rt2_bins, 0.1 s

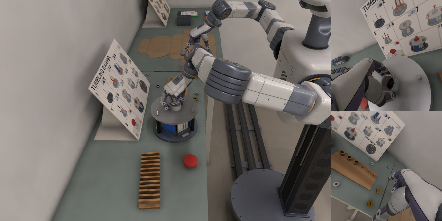R 440 -352 174, 0 0 -100, 100 0 0, 70, tips 15 -10 124, 15 105 124, 6 44 74, -10 40 66, -21 40 59. L 532 34 127, -1 -1 -100, -88 -47 1, 43, tips 15 -17 124, 23 -75 125, 6 -74 126, -10 -43 56, -22 -42 51. Base. Camera 455 856 771, 11 -77 -63, -99 -10 -5

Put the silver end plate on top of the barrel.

0 128 128 128 128 128 128 65 128 127 128 128 128 128 128 128 128 128 128 128 128 128 128 128 128 127 128 128 128 179 126 144 136 129 119 132 128 120 131 128 128 128 128 128 128 128 128 128
